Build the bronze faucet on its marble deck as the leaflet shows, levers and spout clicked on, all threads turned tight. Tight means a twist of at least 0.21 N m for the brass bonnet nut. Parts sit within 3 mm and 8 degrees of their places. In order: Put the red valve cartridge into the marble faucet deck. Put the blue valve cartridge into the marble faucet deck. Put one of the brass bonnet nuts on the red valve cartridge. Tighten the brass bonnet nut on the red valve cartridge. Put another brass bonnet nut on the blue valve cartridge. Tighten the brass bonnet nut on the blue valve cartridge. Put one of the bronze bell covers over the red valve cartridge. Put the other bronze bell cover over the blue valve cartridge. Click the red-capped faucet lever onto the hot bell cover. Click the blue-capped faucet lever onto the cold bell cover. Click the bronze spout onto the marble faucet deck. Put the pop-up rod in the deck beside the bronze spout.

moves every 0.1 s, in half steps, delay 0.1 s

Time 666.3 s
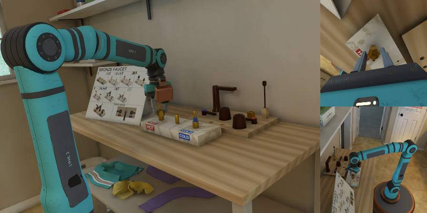C513 R496577543500600500588500547039

R499496497500362500500
R500498497500362500500
R499498498500362500500
R499498498500362500500
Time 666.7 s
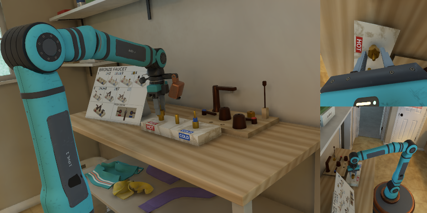C513 R496577543500600500535500594039

R500498498500360500500
R500498498500362500500
R500498498500362500500
R499498497503362499500
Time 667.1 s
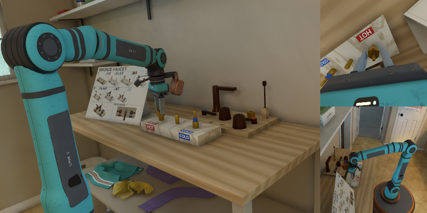C513 R496577543500600500445500583039

R498498499501362498500
R499498499500362500500
R499498498500362500500
R499498498500362500500
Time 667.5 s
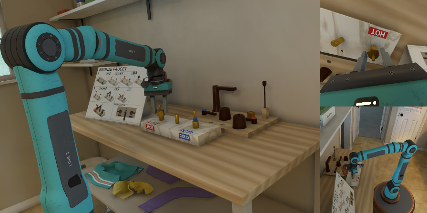C513 R496577543500600500401500516039

R500496498500362500500
R500496498500362500500
R501498498500362500500
R499498497500362500500
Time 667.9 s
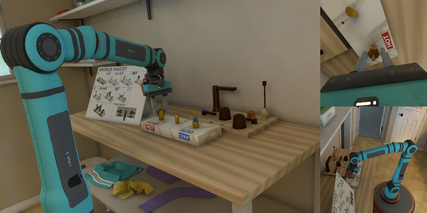C513 R496577543500600500422501438039

R498498499500362500500
R499496498500362500500
R499498498498380501500
R499498498498402501479
